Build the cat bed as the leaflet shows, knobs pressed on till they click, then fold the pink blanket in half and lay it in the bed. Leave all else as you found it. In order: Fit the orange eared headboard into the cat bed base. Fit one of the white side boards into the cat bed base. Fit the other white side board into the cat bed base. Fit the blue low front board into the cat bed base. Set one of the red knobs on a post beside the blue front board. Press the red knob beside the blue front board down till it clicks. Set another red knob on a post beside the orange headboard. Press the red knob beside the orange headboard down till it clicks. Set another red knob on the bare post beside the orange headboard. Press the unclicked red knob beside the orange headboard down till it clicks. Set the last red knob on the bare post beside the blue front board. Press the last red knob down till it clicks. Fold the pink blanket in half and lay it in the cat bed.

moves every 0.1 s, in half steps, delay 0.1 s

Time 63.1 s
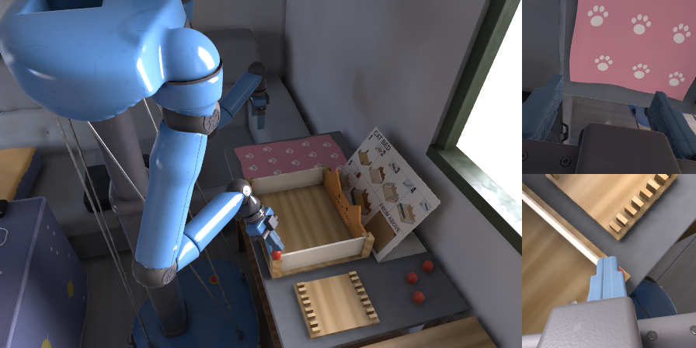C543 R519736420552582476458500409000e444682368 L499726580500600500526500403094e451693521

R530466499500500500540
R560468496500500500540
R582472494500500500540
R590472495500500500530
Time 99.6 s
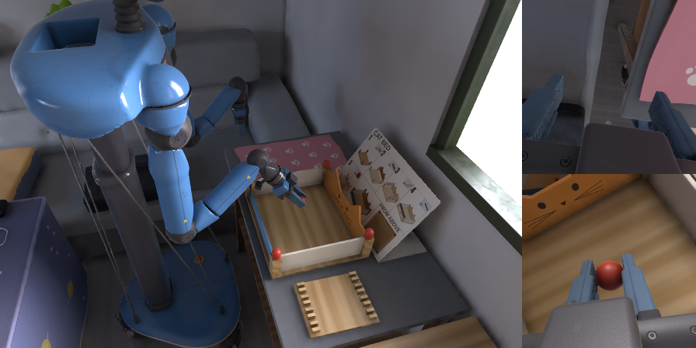C543 R539735473567574494492500400029e442725431 L475757611500600500526500404094e428723550

B484540500
B485535500
B487531500
B489525500
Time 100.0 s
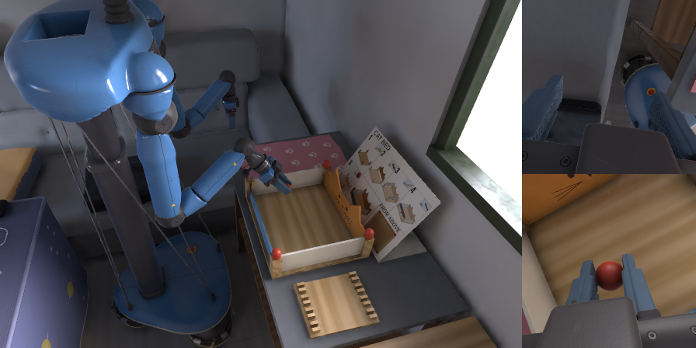C543 R529735486567574494492500400029e430725446 L465757624500600500526500404094e416723565

B493519500
B495511500
B498505500
hold
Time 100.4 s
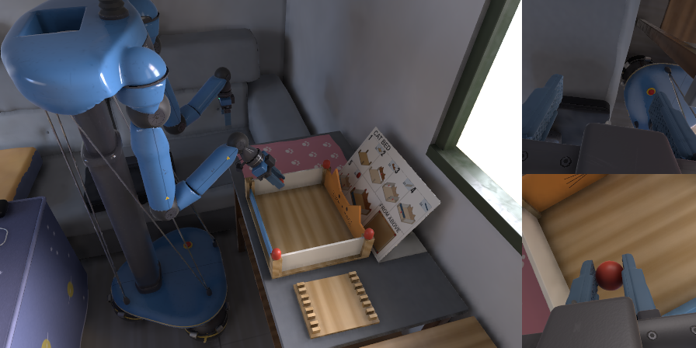C543 R523735494567574494492500400029e425725454 L459757632501600500526500404094e411723573

hold
hold
hold
hold
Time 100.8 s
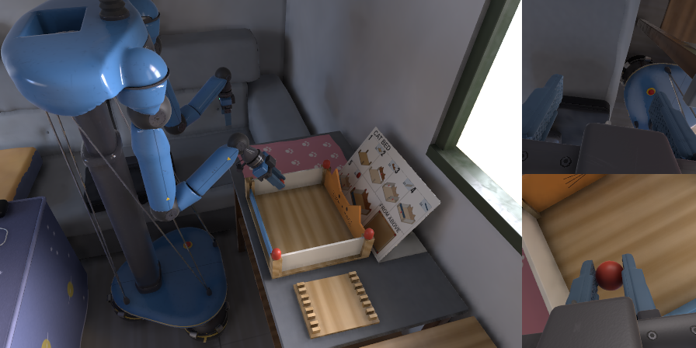C543 R523735493567574494492500400029e425725454 L459756631500600500526500404094e411723573

R484498510500502500500
R468500517500506500500
R447500529500510500500
R433500538500512500500
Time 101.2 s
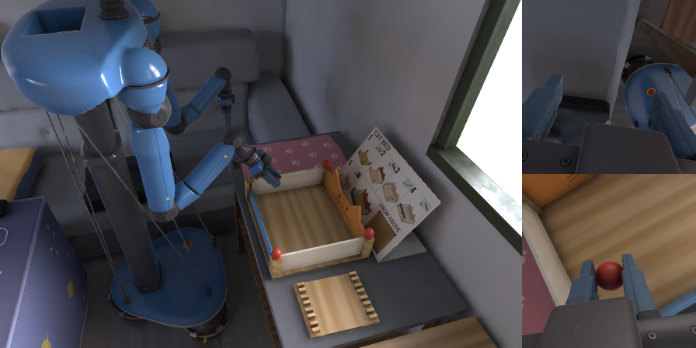C543 R519735495567574493490500401029e424725453 L459757632500600500526500404094e410723573

R425500544500512500500
R423500544500512502500
R427500542500512502500
R437502538500512502500
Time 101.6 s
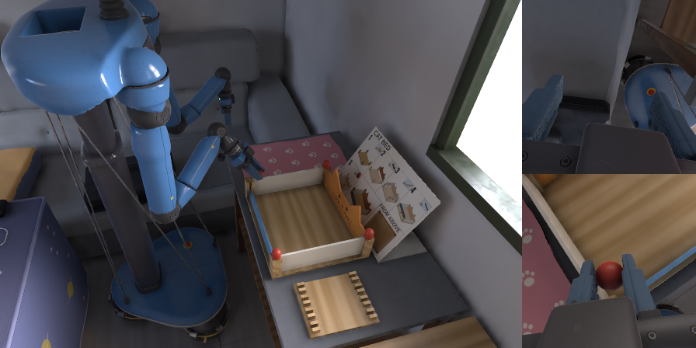C543 R502735505566574486479500402029e425724451 L459757632500600500526500404094e411723573

R457512525
R478520513500504500500
R492516504
R498506502
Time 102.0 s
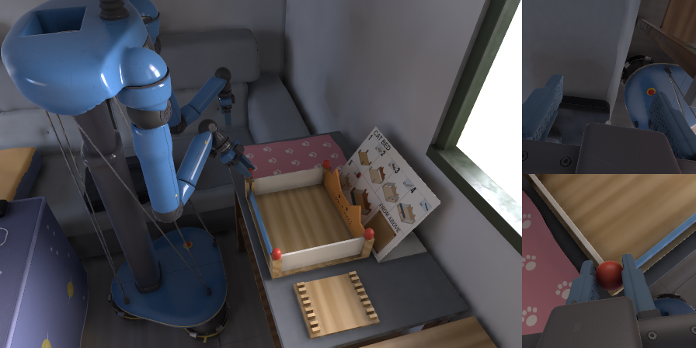C543 R494738510565574482474500403029e427725452 L459757632500600500526500404094e411723573

hold
hold
R502506498
R502514498
R502518498
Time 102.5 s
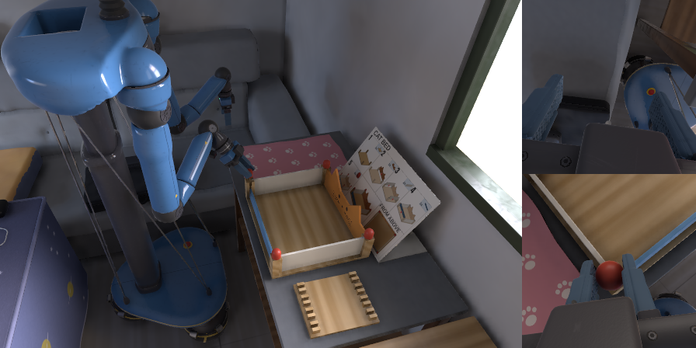C543 R494739510565574483474500403029e427725452 L459757632500600500526500404094e411723573

R500518500
R500512500
hold
hold
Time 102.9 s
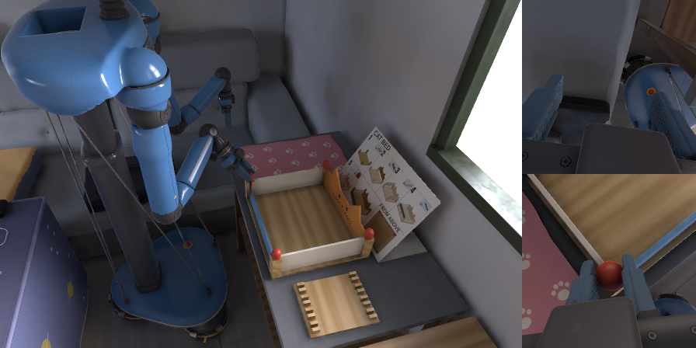C543 R494742510565574483474500403029e426724450 L459756632500600500526500404094e411723573

hold
R500502500500500500510
R500504500500500500509
hold
hold
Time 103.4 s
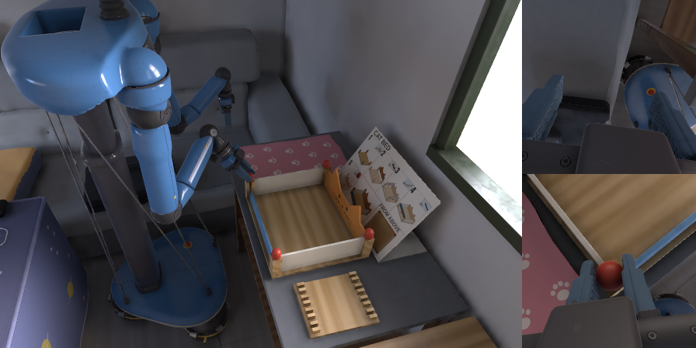C543 R494743510565574483474500403029e426724450 L459756632500600500526500404094e411723573

hold
hold
hold
R500496500
R500480500
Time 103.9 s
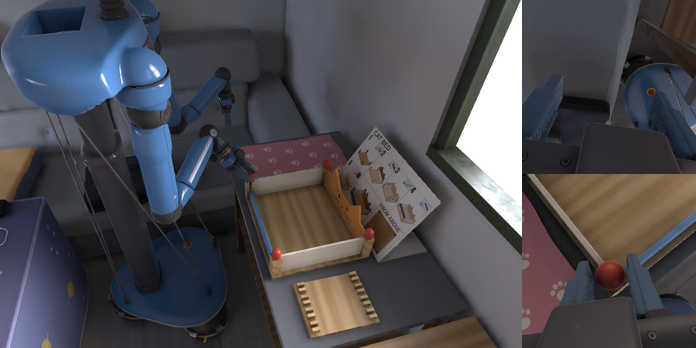C543 R494743510565574483474500403038e426724450 L459756632500600500526500404094e411723573

R500462500
R500462500
R502474498500500500462
R504486498
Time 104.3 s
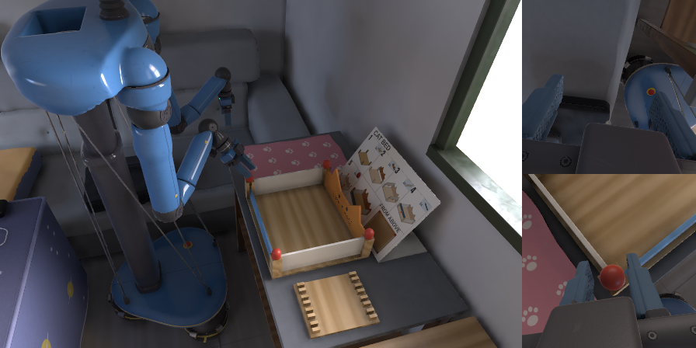C543 R494736510565574483474500403038e427725452 L459757632500600500526500404094e411723573

R504492498
R502498498
R500504500
R500512500
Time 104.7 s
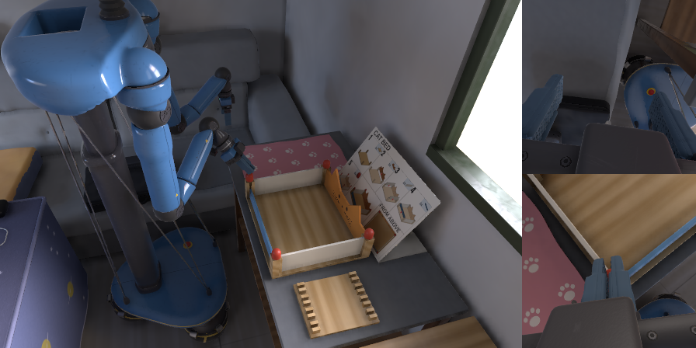C543 R495735510565574483474500403000e427725453 L459756632500600500526500404094e411723573

R502518498
R504518498
R506524498
R506524498
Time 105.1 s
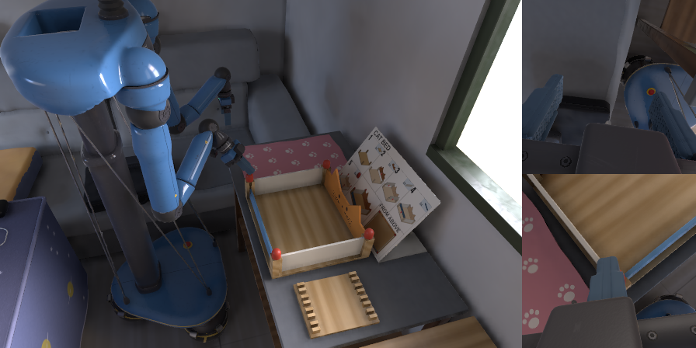C543 R495736510566573483474501403000e427725452 L458756632501600500526500404094e411723573

R506522498
R504508498
R500494500
R500492500
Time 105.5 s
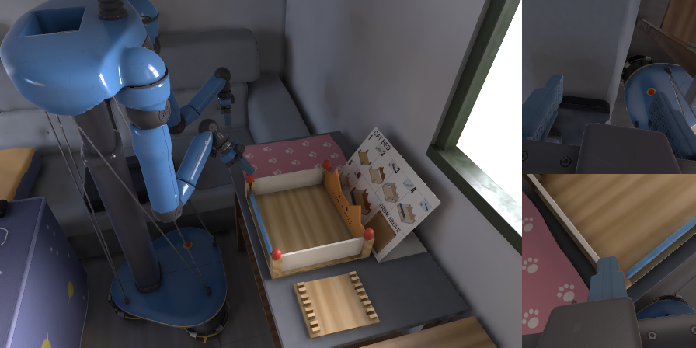C543 R495736510565574483474500403000e427725452 L459757632500600500526500404094e410723573

hold
hold
hold
R504484502500502502540 L514502494500492500468
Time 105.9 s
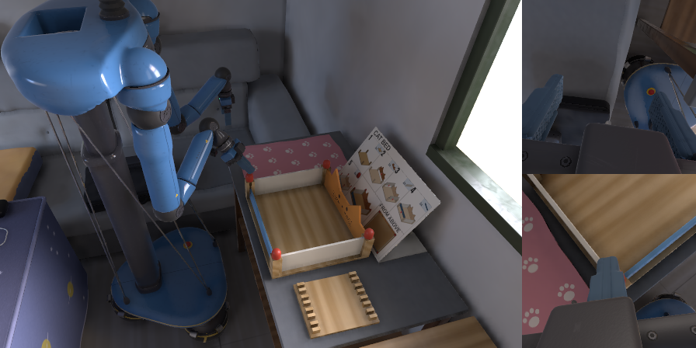C543 R495735510565574483474500403000e427725453 L459756632500600500526500404094e411724573

R514472506502504504540 L530504487500482500500
R536486517504512508540 L547506481500474500500
R557506526504520512540 L557508478500466500500
R575516534506526516540 L561508476500464500500
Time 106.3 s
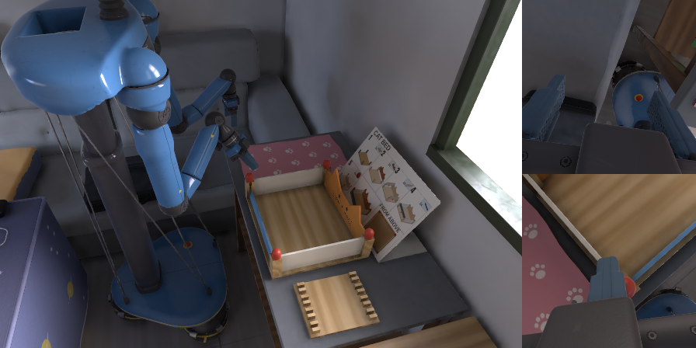C543 R498732511562576481470500405000e430725459 L465757629500600500538500407090e412723574

R583518540507528518540 L561508474500464500500
R585518540509528518539 L561508474500464498500
R583516540511530518500 L561508474498464498500
R579516540512530516500 L561506474498464500500
